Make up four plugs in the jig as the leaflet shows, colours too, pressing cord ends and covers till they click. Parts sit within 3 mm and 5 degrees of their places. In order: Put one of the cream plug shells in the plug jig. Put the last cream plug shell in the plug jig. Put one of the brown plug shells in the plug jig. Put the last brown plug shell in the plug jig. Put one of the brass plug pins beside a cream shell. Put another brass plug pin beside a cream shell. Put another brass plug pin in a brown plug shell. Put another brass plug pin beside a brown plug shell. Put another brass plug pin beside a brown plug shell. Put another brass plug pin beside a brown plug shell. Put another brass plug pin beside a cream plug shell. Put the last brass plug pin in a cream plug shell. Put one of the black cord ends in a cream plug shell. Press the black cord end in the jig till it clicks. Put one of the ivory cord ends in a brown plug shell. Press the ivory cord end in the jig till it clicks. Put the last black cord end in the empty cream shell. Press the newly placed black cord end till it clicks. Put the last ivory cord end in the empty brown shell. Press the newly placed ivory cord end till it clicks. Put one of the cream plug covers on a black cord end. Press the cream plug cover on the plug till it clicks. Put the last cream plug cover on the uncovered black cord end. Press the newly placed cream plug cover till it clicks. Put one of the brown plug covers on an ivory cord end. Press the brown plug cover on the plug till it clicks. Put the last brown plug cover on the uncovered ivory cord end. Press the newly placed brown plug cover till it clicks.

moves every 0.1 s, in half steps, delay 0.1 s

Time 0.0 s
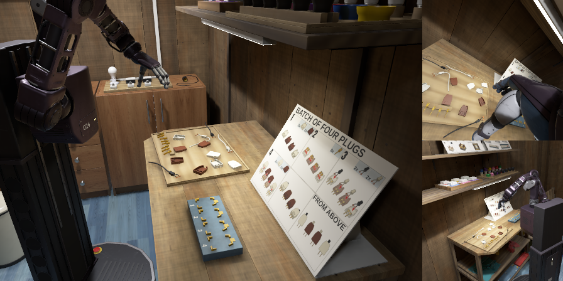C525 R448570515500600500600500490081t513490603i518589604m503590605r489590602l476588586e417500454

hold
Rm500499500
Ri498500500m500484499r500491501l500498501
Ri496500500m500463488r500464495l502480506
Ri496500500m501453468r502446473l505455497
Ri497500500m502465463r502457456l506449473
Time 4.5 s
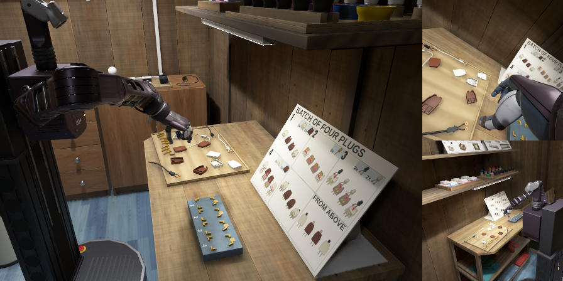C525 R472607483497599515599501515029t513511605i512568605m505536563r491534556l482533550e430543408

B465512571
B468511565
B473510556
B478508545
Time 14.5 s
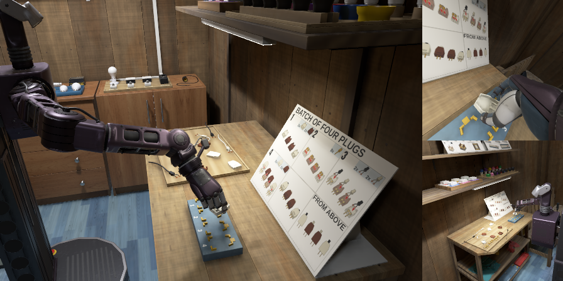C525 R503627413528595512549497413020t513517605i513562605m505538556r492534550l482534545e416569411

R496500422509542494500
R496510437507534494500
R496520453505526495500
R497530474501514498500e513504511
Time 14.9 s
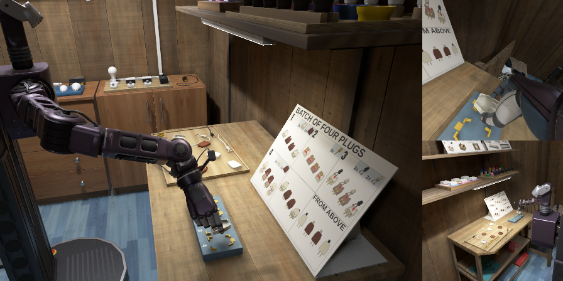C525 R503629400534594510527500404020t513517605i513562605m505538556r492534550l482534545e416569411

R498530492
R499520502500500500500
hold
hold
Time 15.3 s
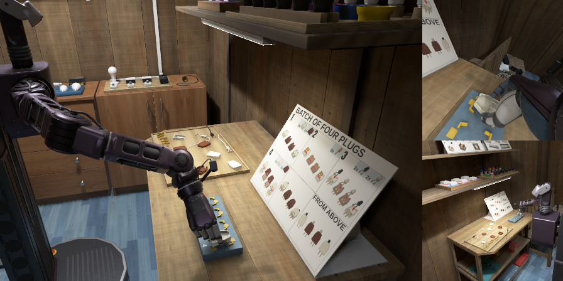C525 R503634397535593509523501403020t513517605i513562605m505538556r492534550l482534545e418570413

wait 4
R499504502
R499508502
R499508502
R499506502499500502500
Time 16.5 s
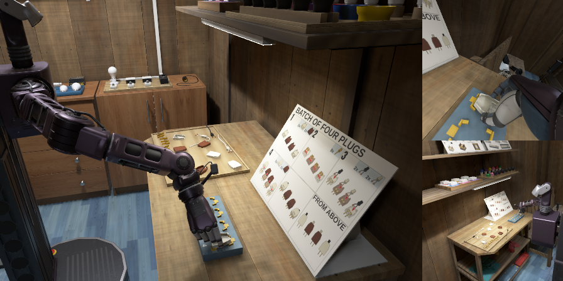C525 R503636398533594509524500403020t513517605i513562605m505538556r492534550l482534545e419571414

R502500501496500516500
hold
R499498502499500502500
hold
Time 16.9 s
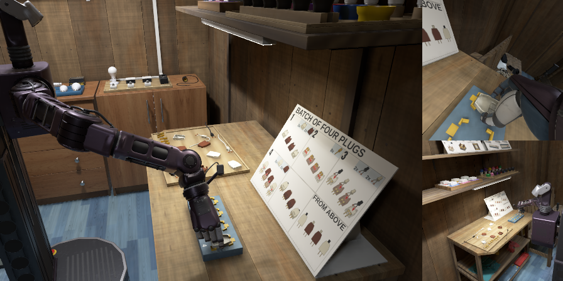C525 R504637398524597506524500403020t513517605i513562605m505538556r492534550l482534545e422571418

hold
hold
Rt501503500i500497500
Rt500501500i500499500
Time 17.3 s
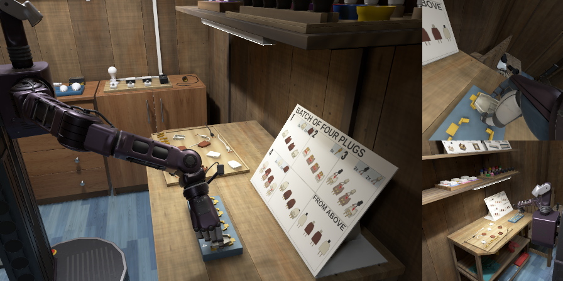C525 R503637398524597506524500403020t513517605i513562605m505538556r492534550l482534545e423571418

Rt500498500i500502500
Rt500496500i500504500
hold
Rt500496500i500501500m500500501r500500501l500500501
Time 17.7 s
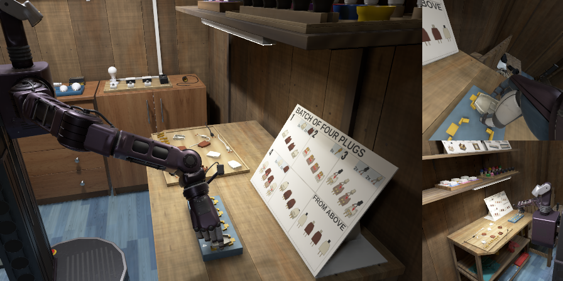C525 R503637398524597506523500403025t513514605i513566605m505538556r492534550l482534545e423571418

Rm500499504r500500503l501499502
Rt499498500i500501500r500499504l500499503
R498496501i500501500m500500504r500500504l501499502
R498492501m500500503r500500502l500499502
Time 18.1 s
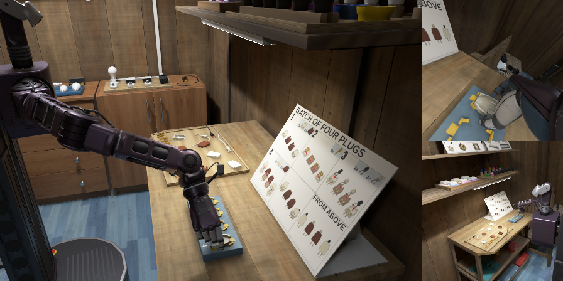C525 R503637398524597506523500403027t513512605i513566605m505537559r492534553l482533548e423571418

R499484502r500500502l500500501
R499474502r500500501l500500501
R499474502m500500501
hold
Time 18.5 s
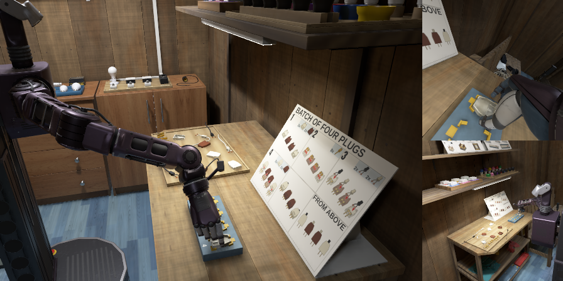C525 R504633398524597506523500403028t513511605i513567605m505537562r492534555l482533549e422570417

Rl500500501
hold
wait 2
R495478514498494499500t500499500i500501500
R490462532496486499500
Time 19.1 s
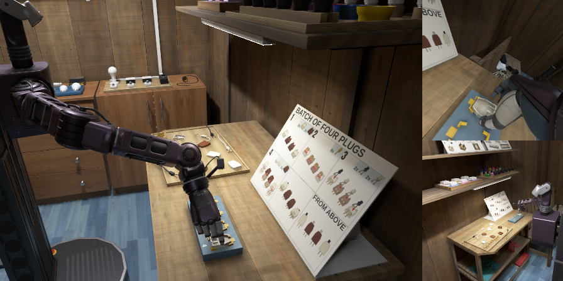C525 R503632398524597506524500403028t513511605i513567605m505537562r492534555l482533550e421569416

R480468565493472498500
R474486596489458497500
R470498613485448498500
R470500620485444498500
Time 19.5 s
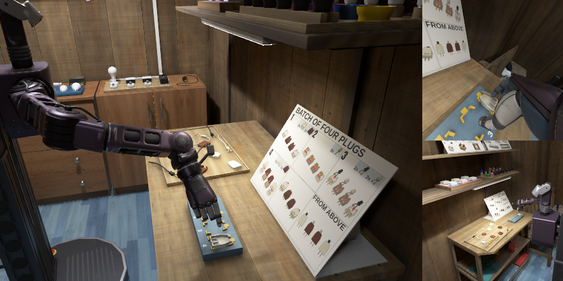C525 R500627410524597505541495409029t513511605i513568605m505537562r492534555l482533550e416568412

R470500620485444498500
R468500620485444498500
R466500623485444498500
R468502620485444498500
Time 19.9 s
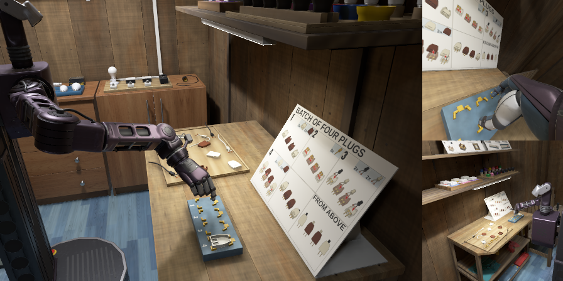C525 R494627434525597503572484433029t513511605i513568605m505537562r492534555l482533550e414568409

R468502622485444500500
R468500622485444500500
R468500620485444500500
R468500620485444498500
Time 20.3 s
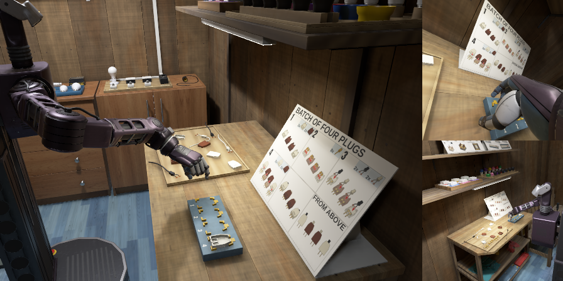C525 R488627459525597502592477468029t513511605i513568605m505537562r492534555l482533550e417569413

R468500622483444498500
R468500622484444500500
R469500618485446500500
R467500618485446500500
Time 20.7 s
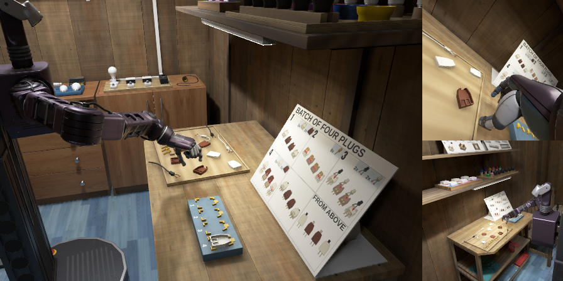C525 R481627484525597500596475510029t513511605i513568605m505537562r492534555l482533550e425568421

R468498620484444500500e547460576
R468498622484444500500
R470496620485446500500
R467500618486446502500
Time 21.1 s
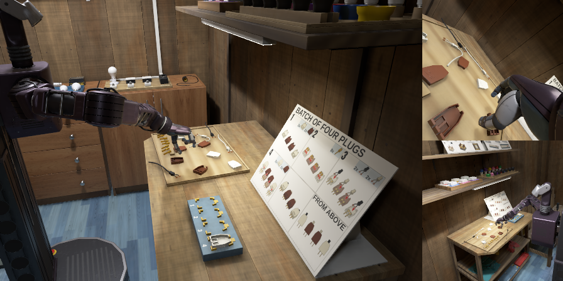C525 R475627508525597499585479549029t513511605i513568605m505537562r492534555l482533550e434563435

R469498616486446502500
R467498618484444500500e522468598
R468498622484444500500e515462610
R469498616485448500500e507472606
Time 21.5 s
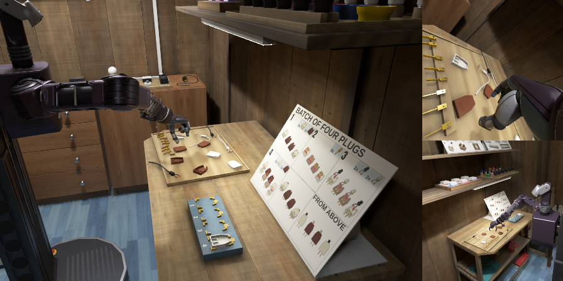C525 R468627533525597498559487580029t513511605i513568605m505537562r492534555l482533550e440558455

R471498609486450502500e502484595
R474500596488456501500e495486592
R477514578490464501500
R482528558494472500500
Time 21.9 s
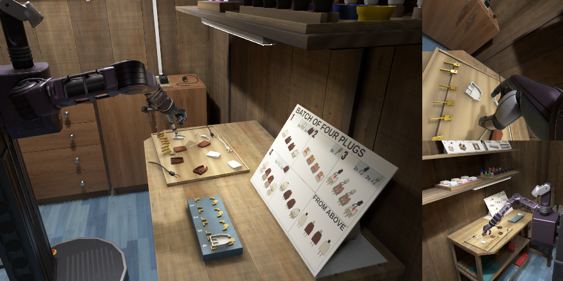C525 R463628555525597496527497596029t513511605i513568605m505537562r492534555l482533550e441553476

R488538532496484501500
R495536512
R499522502
hold
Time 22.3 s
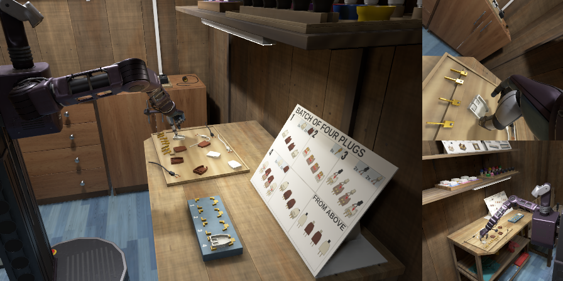C525 R460634563525597496514501599029t513511605i513568605m505537562r492534555l482533550e440556486

hold
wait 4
R498500499
hold
hold
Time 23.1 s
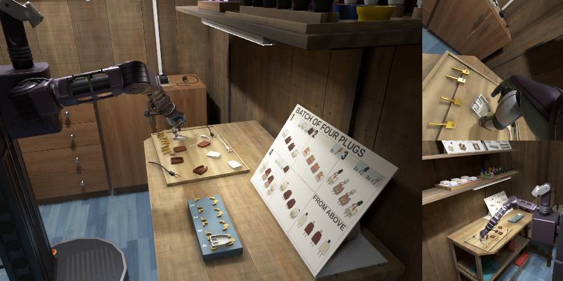C525 R461635563525597496515500599029t513511605i513568605m505537562r492534555l482533550e440557486

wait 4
R498508501
R498516501
R498520501
R499518502
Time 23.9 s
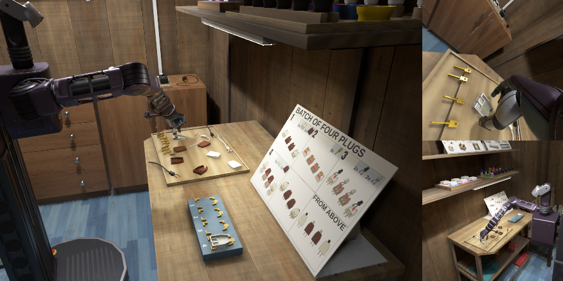C525 R461637563525597496514500599029t513511605i513568605m505537562r492534555l482533550e440558486

R498516501
R498510501
R498504501
hold
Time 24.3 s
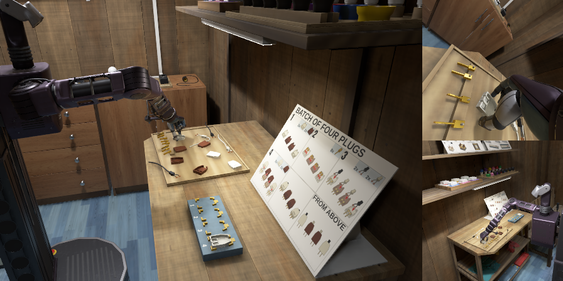C525 R461641563525597496515500599029t513511605i513568605m505537562r492534555l482533550e441561486

hold
Rt500505500i500495500
hold
Rt500505500i500495500
Rt500505500i500495500
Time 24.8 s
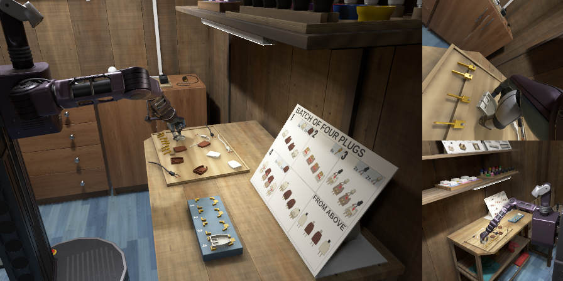C525 R461641563525597496515500599025t512513605i513564605m505537562r492534555l482533550e441561486

Rt500505500
Rt500502500i499500500
Rt501505499i501496499m500500499r500500499l501500499
Rt501506499i501494499m500500497r500500497l501500498
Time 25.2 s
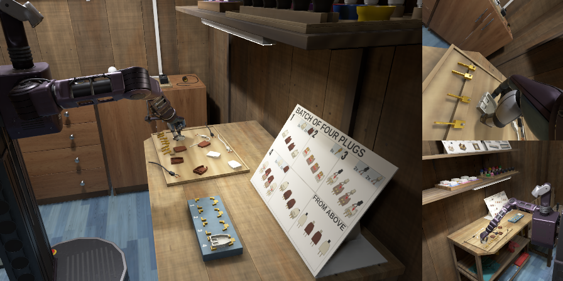C525 R461641563525597496515500599021t512516605i512562605m505537562r492534555l482533550e441561486

Rt501507499i501492499
R498494501i500493499m500500497l500500498
R498486501m500500497r500500498l500500498
R498474501r500500498l500500498
